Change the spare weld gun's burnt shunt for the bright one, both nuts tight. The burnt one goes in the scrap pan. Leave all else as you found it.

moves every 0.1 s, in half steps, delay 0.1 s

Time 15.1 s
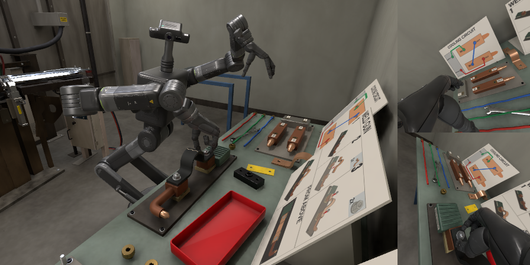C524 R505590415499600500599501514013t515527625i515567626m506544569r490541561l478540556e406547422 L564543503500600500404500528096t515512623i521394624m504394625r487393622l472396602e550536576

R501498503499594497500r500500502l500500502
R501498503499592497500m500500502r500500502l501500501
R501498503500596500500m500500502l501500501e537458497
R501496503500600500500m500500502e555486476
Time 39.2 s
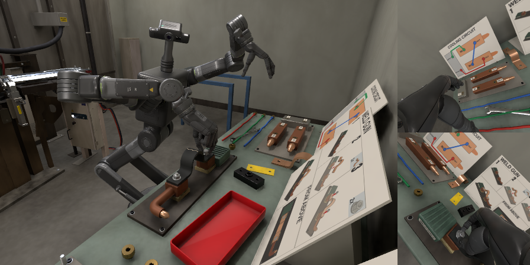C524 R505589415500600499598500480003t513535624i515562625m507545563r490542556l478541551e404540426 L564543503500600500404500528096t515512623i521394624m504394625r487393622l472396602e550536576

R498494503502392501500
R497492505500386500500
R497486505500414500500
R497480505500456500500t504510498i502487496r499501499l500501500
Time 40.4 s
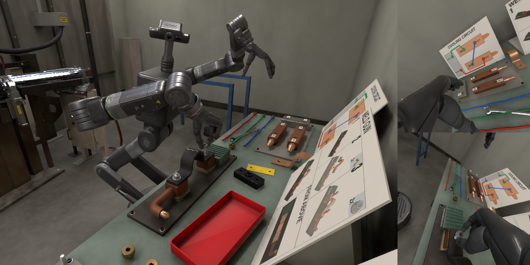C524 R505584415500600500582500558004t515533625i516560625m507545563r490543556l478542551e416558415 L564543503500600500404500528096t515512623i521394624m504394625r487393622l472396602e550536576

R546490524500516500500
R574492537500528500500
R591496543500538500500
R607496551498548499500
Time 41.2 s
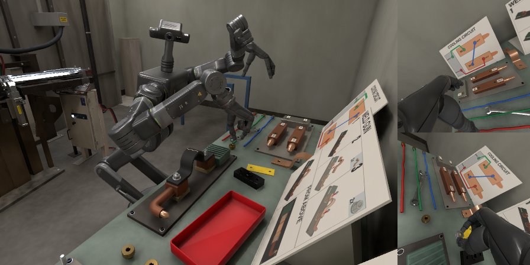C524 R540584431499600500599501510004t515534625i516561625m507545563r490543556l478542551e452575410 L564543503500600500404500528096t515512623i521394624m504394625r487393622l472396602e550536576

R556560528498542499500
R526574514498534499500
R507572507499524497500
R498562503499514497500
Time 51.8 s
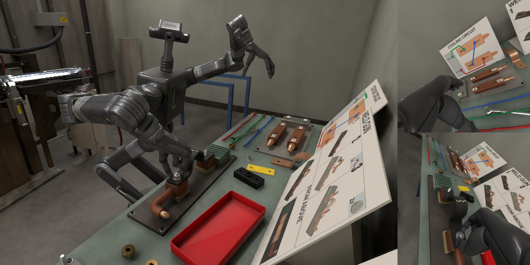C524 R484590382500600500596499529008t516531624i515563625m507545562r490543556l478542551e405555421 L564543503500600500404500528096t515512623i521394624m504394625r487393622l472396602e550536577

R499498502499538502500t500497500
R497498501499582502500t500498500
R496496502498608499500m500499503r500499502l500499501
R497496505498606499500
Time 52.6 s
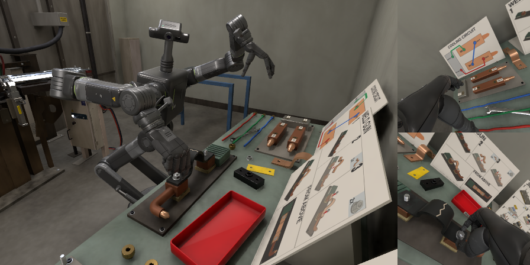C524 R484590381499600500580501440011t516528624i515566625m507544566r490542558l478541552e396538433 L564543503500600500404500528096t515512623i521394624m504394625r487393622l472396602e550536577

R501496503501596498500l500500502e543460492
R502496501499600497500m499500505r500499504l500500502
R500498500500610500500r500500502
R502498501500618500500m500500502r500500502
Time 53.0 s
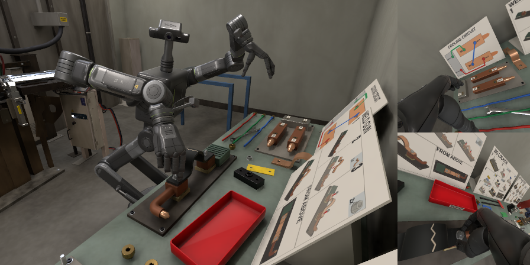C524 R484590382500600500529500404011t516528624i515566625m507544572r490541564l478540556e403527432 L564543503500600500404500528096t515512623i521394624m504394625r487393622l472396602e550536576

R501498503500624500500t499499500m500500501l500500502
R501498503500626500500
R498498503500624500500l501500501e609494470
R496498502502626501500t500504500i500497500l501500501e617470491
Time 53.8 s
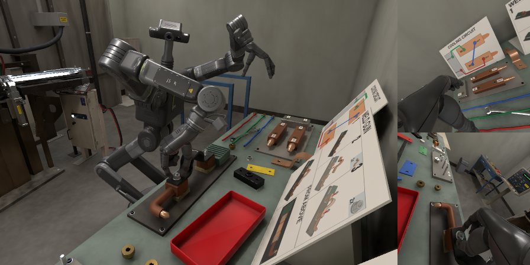C524 R484590382499600500403500476007t515531625i516562626m506543574r490540566l479540560e444519424 L564543503500600500404500528096t515512623i521394624m504394625r487393622l472396602e550536576

Rt501505499i501495498r500500499l500500499
Rt501510498i501491497m500500497r500500497l500500498
Rt501511496i502489496l500500497
Rm500500497r500500497
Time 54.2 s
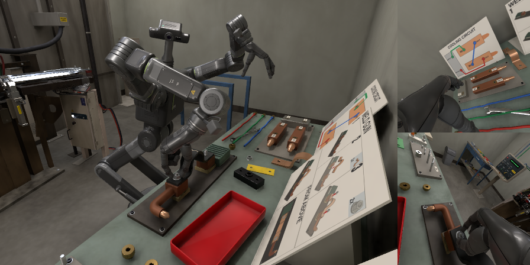C524 R484590381500600500401500489004t515533624i516561625m506543573r490540565l479540559e447519425 L564543503500600500404500528096t515512623i521394624m504394625r487393622l472396602e550536576

Rt501510497i502489497m500500497r500500497l501501498
R499496502500472500500m500500497r500500497l501501498
R499496502500428500500m500500497r500500497l501501498
R499496502500392500500e423488513
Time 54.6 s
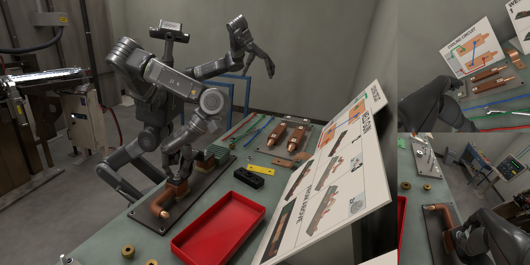C524 R484590381500600500401500484004t515534624i516561625m506544569r490540561l479540555e446519425 L564543503500600500404500528096t515512623i521394624m504394625r487393622l472396602e550536576

R499496502500380500500m500500497r500501497l500500498
R499496502500376500500
R499496502498378499500m500500497r500501498l500500498e386514520
R501496503498378499500
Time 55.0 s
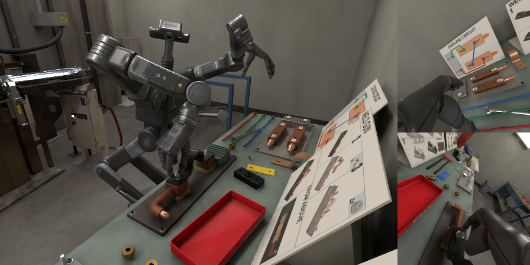C524 R484590381500600501439500421004t515533624i516560625m506544566r490541558l479541553e429518428 L564543503500600500404500528096t515512623i521394624m504394625r487393622l472396602e550536576

R500496504500378500500t501511497m500501498r499501499l500501498
R501498503500384500500e404534529
R501496503500392500500
R500496504498400499500r500501499
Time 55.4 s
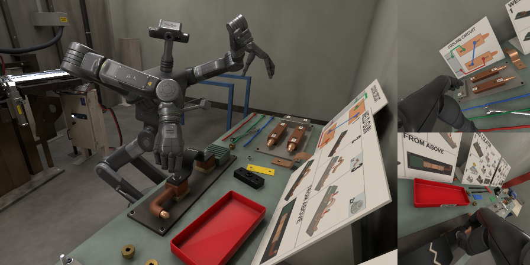C524 R484590381500600501516501401004t515533624i516560625m506545563r490542557l478542551e408523433 L564543503500600500404500528096t515512623i521394624m504394625r487393622l472396602e550536576

R501496503498406499500
R499498502498406499500e454588483
R499498502500408500500
R501498503500404500500
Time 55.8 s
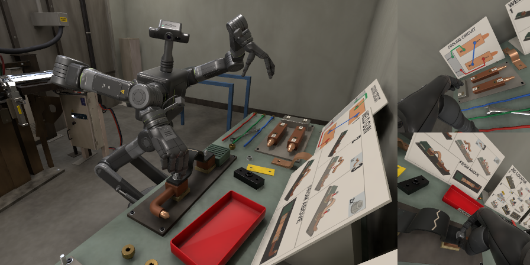C524 R484590381500600500572500431004t516533624i516561626m506545563r490543556l478542551e397534434 L564543503500600500404500528096t515512623i521394624m504394625r487393622l472396602e550536576

R501496503499402502500
R501496503499392502500
R501498503500388500500t500508498i501491497
R500498504501414498500t500503499i500496499
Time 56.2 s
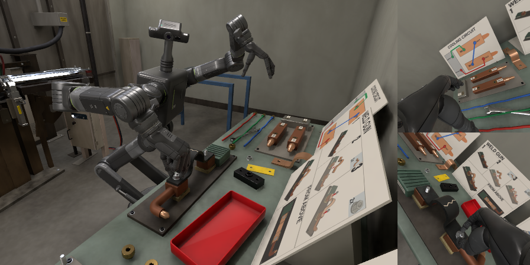C524 R484590381500600500599500489004t516533624i516561626m506545563r490543556l478542551e398549426 L564543503500600500404500528096t515512623i521394624m504394625r487393622l472396602e550536577

R500496504498456499500t500499500i500501500
R498496503i500502500
R499498502499498502500t500499500i500502500
R499498502t500499500i500503500
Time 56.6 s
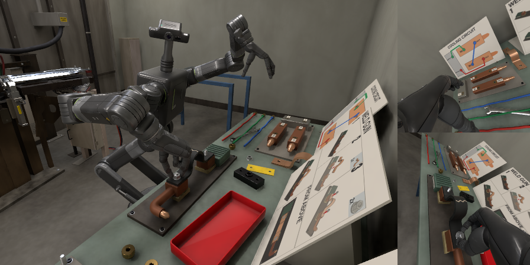C524 R484590381501600500596499528007t516531625i516562626m506545563r490543556l478542551e405555421 L564543503500600500404500528096t515512623i521394624m504394625r487393622l472396602e550536577

R499498502500506500500t500497500i500504500
R499498502500542500500t500496500
R497498501499584502500t500498500m500500501r500500501l500500501
R496496502500606500500m500499505r500498504l500499504
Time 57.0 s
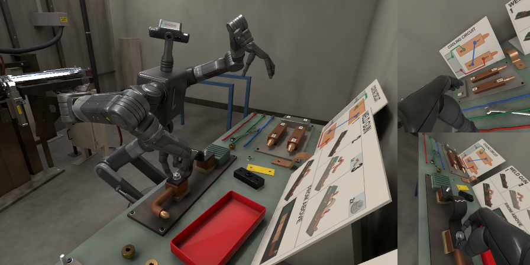C524 R485590381500600500598500520012t515528625i516566625m506545563r490543556l478542551e403554422 L564543502500600500404500528096t515512623i521394624m504394625r487393622l472396602e550536577

R497494505498606499500m500499507r500499503l500499503e461436546
R500496504498600499500m500498505r500497504l501498505
R501496503498596499500i499500500m500499504r500498504l500500503
R502498501498594499500m500499503l500500503
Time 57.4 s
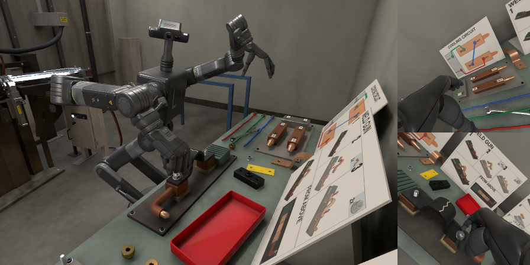C524 R484590381499600500588501452012t515528625i516567625m506543569r490541560l478540555e395542431 L564543503500600500404500528096t515512623i521394624m504394625r487393622l472396602e550536577

R502496501498594499500m500500502r500500502l500500502
R502498504500596500500m500501502r500500502e544462490
R501498503501602498500r500500502
R502498501499612497500m500501502l501500501
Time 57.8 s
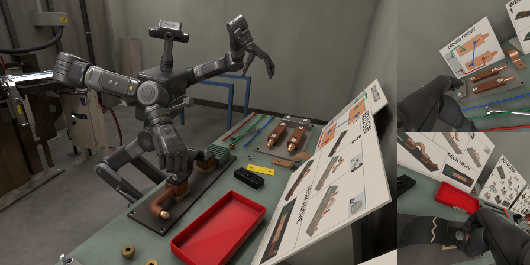C524 R484590381499600500543500410012t515528625i515567626m507542572r490539564l478540558e401529433 L564543503500600500404500528096t515512623i521394624m504394625r487393622l472396602e550536577

R500496500498620499500r500501501
R501498503500626500500r500501501
R499498502500626500500l500499501e609498458
R496500502502626501500e615482476
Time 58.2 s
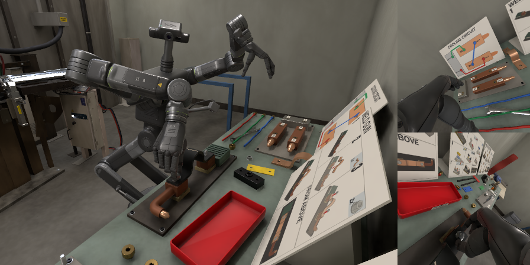C524 R484590381500600500469500405012t515528625i515567626m507543574r490540565l479540559e416527425 L564543503500600500404500528096t515512623i521394624m504394625r487393622l472396602e550536576

R496498502502624501500t499504500i500496500e622454501
R498498503502624501500t500505500i501495500e627448516
R501494506500610500500t500503500i501494500
R502496504500566500500t500499500i500494500
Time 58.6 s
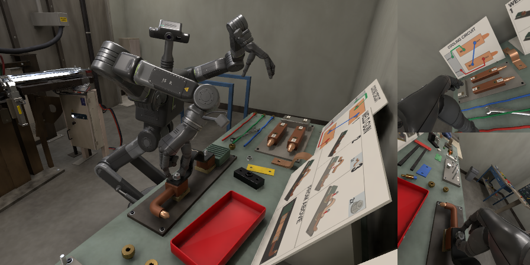C524 R484590381500600500408500460009t515530625i515564626m507543574r490540566l479539560e439520424 L564543503500600500404500528096t515512623i521394624m504394625r487393622l472396602e550536576

R499498502500526500500t500501500i500498500
Rt501506499i501494498m500500499r500500499l500500499
Rt501511497i502490496m500500497r500500497l501500497
Rt501512496i502489496
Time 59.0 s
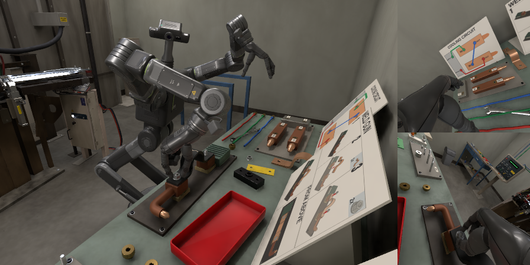C524 R484590381499600500401499489005t515532625i516561626m507543574r490540566l479539559e447520424 L564543502500600500404500528096t515512623i521394624m504394625r487393622l472396602e550536576

Rm500500497r500500497l501501497
Ri501488496m500500497r500500497
R498496503499468497500m500500497r500500497l500500498
R498496503499424497500m500500497r500500497l500500498e447488509
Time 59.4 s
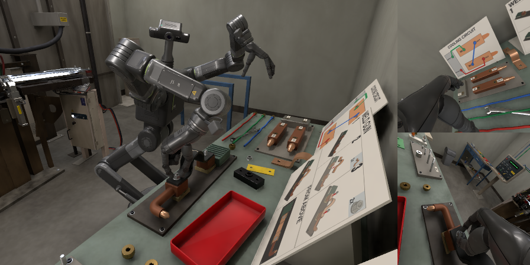C524 R484590381499600500401499489003t515534624i516561625m507544570r490540562l479540556e447520424 L564543503500600500404500528096t515512623i521394624m504394625r487393622l472396602e550536577

R498496503501390498500
R499496502500378500500m500500497r500501497l500501498
R499496502500376500500e392508517
R499496502498378499500m500500497l500501498
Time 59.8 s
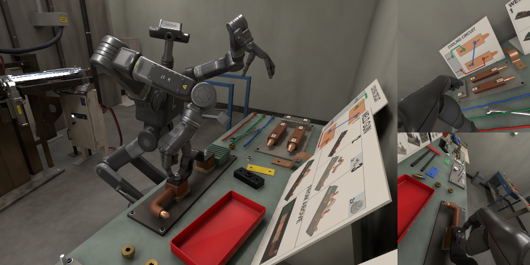C524 R484590381500600501426501433004t516533624i515560625m507544567r490540559l479540553e433518426 L564543503500600500404500528096t515512623i521394624m504394625r487393622l472396602e550536577

R499496502498378499500
R501496503498378499500m500501498r499501499l500501499e391528530
R500496504500384500500
R500496504500392500500
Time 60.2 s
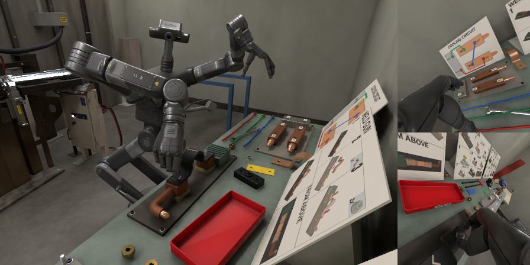C524 R484590381500600501498501400004t516533624i516560625m507544564r490541557l478541551e411522431 L564543503500600500404500528096t515512623i521394624m504394625r487393622l472396602e550536576

R501496503500400500500t499511497r500502499
R499496502498406499500
R499496502498408499500e457586485
R499496502498408499500
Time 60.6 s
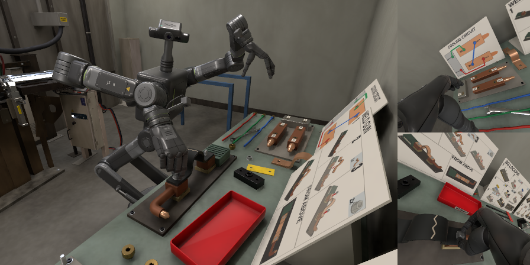C524 R484590381500600500568500427004t515533624i516560625m507545563r490543556l478542551e396535433 L564543503500600500404500528096t515512623i521394624m504394625r487393622l472396602e550536577

R501496503500404500500
R499496502500400500500
R501496503499390502500
R501496503500390500500t500508498i502491498
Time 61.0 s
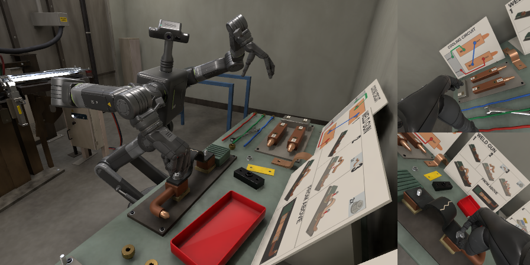C524 R484590381500600500596500474004t515533624i516560625m507545563r490543556l478542551e396547428 L564543503500600500404500528096t515512623i521394624m504394625r487393622l472396602e550536577

R501496503500420500500t500503499i501497499
R499496502500458500500t500499500i500501500
R498496503i499502500
Rt499499500i499502500
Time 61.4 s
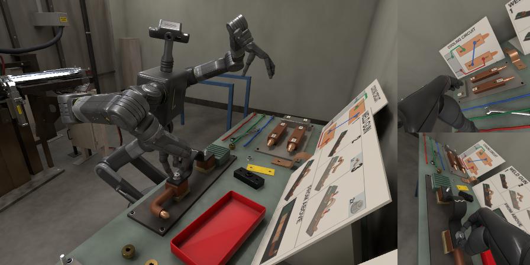C524 R485590381500600501596499527006t516532624i516561625m507545563r490543556l478542551e405555421 L564543502500600500404500528096t515512623i521394624m504394625r487393622l472396602e550536577

Rt500498500i500502500
R499498502500508500500t500497500i500503500
R499498502499546502500m500500501r500499501l500500501
R499498502499588502500i500502500m500499505r500498504l501498503
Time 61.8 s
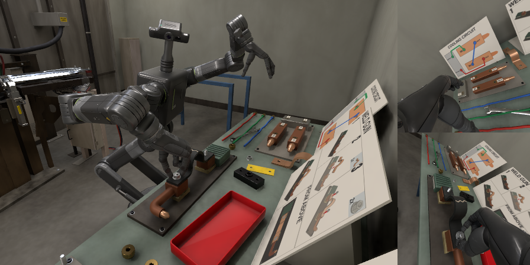C524 R485590381500600501597500525011t515529624i515564625m507545563r490543556l478542551e403554422 L564543503500600500404500528096t515512623i521394624m504394625r487393622l472396602e550536577

R496496502498608499500m500499504r500499503l500499503
R497496505498606499500m499499507r500499506l501498505e461436546
R500496504498600499500l500500503
R501498503498596499500t500499500m500500505l500500503
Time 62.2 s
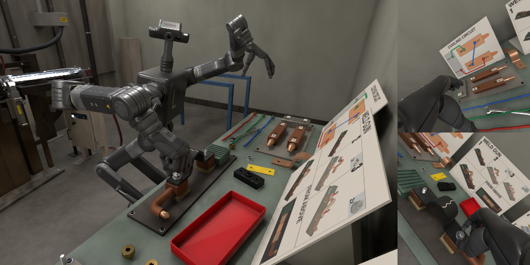C524 R484590381499600500594501466011t515528624i515566625m507543568r490541560l478540555e396545429 L564543503500600500404500528096t515512623i521394624m504394625r487393622l472396602e550536577

R502496501498594499500m500500502r500500502l500500502
R501496503498594499500m500500502r500500502
R502496504498596499500r500500502e545464488
R501498503499602497500l501500501
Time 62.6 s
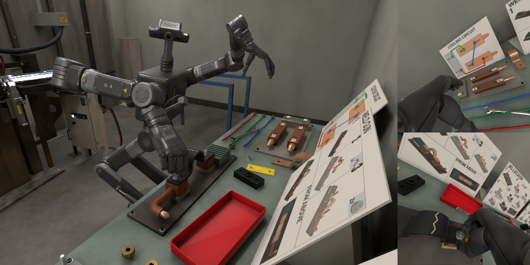C524 R484590381499600500556501417012t515527624i515566625m506543573r490541564l478540558e399531434 L564543503500600500404500528096t515512623i521394624m504394625r487393622l472396602e550536577

R502498501501614498500m500501501r500499501
R500498500500620500500
R500498500500624500500
R499498502500626500500l500499500e607500459
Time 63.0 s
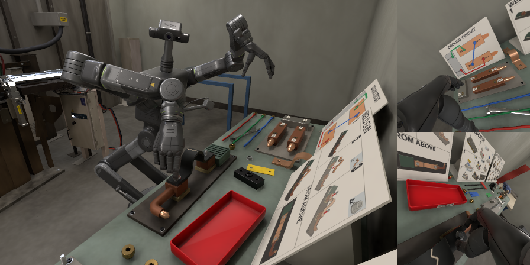C524 R484589381500600500487500401012t515527624i515566625m506544574r490540566l479540559e412528427 L564543503500600500404500528096t515512623i521394624m504394625r487393622l472396602e550536576

R498498503502626501500e614478477
R497500505502626501500t500505500i500496500e628444507
R498498503500624500500i500495500e626442521
R501496503500606500500t500505500i500495500e609458522
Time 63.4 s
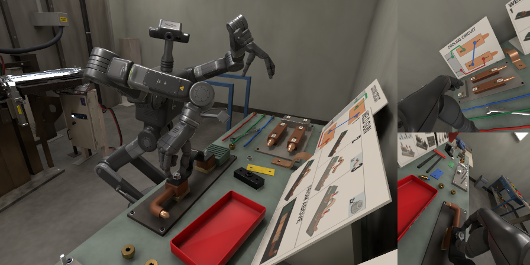C524 R484590381500600501417500444011t515528624i516565626m506544574r490540566l479539559e433523423 L564543502500600500404500528096t515512623i521394624m504394625r487393622l472396602e550536576

R501494503500564500500t500499500i500495500
Rt500501499i500498499
Rt500505499i501494498m500500499r500500499
Rt501510497i502490496m500500497r500500497l501501498
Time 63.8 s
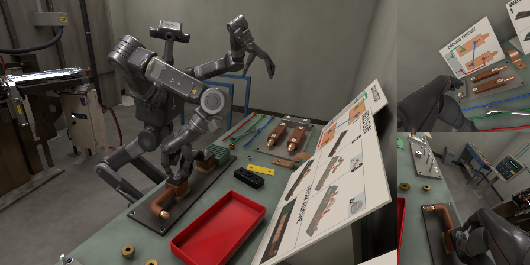C524 R484590381499600500401499490007t515531624i515561626m506544574r490540566l479539559e448518425 L564543503500600500404500528096t515512623i521394624m504394625r487393622l472396602e550536576

Rt501512497i502489497
Rt501511497m500500497r500500497l501500497
R499496502500496500500m500500497r500500497l500500498
R499498502500464500500i501489496m500500497r500500497l500500498
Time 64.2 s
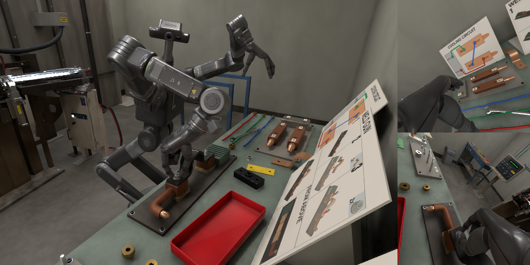C524 R484590381500600500401500489004t515533624i516561626m506544571r490540563l479539557e448518425 L564543503500600500404500528096t515512623i521394624m504394625r487393622l472396602e550536577

R499498502498420499500m500500497r500500497l500500498
R498496503499388497500e415486515
R498496503500376500500t500509497m500500497r500501497l500501498
R499498502500378500500
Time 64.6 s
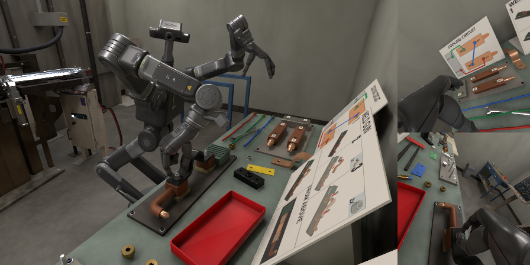C524 R484590381500600500415500448004t516533624i516560625m507544568r490540560l479539554e438516427 L564543503500600500404500528096t515512623i521394624m504394625r487393622l472396602e550536577

R501498503500376500500m500500497l500501498e386518520
R501496503500378500500
R500496504498378499500t500510497m500501498r500501499l500501499
R500498504498386499500
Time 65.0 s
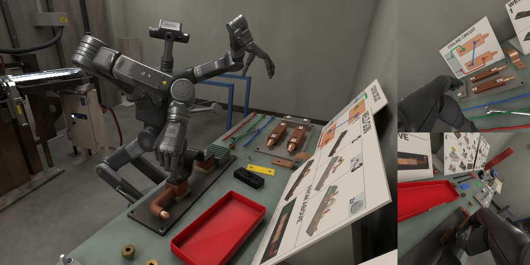C524 R484590381500600501481501402004t516533624i516560625m507544564r490541557l478541552e417519431 L564543503500600500404500528096t515512623i521394624m504394625r487393622l472396602e550536576

R498498503498394499500
R499498502500402500500m500500499r499501499l500501499
R499496502500406500500
R499498502500408500500e460588482
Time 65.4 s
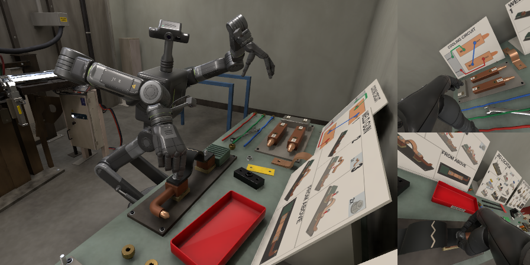C524 R484590381500600500551500414004t516533624i516560625m507545563r490542556l478542551e401527435 L564543503500600500404500528096t515512623i521394624m504394625r487393622l472396602e550536576

R499498502500406500500
R501498503500404500500
R501498503500398500500
R501498503497390501500
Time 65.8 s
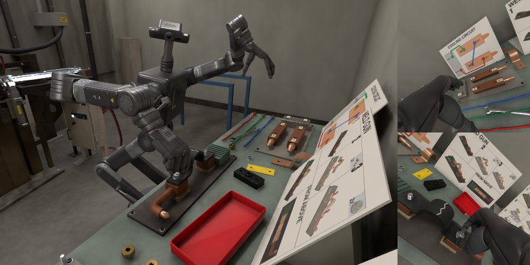C524 R484590381500600501591500459004t516533624i516560625m507545563r490542556l478542551e396543430 L564543503500600500404500528096t515512623i521394624m504394625r487393622l472396602e550536576

R501498503498392499500t499507498i501492498r500501500
R501498503500424500500t500502500i500498500r500501500
R499498502500462500500t500499500i500501500r500499500
R498498503t500499500i500502500r500499500
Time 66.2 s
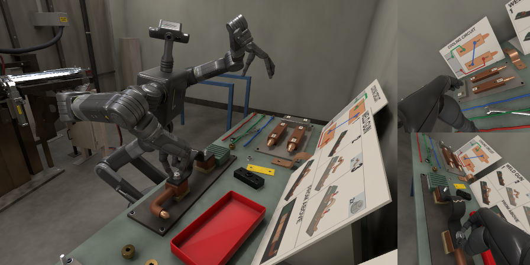C524 R484590381501600500597499523005t516532624i516560625m507545562r490543556l478542551e404555421 L564543503500600500404500528096t515512623i521394624m504394625r487393622l472396602e550536577

Rt500499500i500502500
Rt500498500i500503500
R499498502499512502500
R499498502499552502500m500500501r500500501l500500501
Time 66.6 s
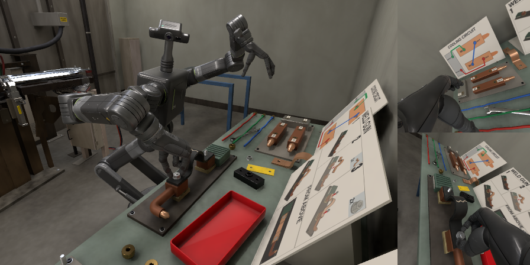C524 R484590382500600500596499528009t516530624i516563625m507545562r490542556l478542551e405555421 L564543503500600500404500528096t515512623i521394624m504394625r487393622l472396602e550536577

R499496502500590500500t500499500i500501500m500499505r500499502l500498503
R496494502498608499500t499499500m500499504r500499505l500499503
R498494503498604499500i499501500m500497505l501498505
R501496503498600499500t499499500m500498504l501500503e485426538
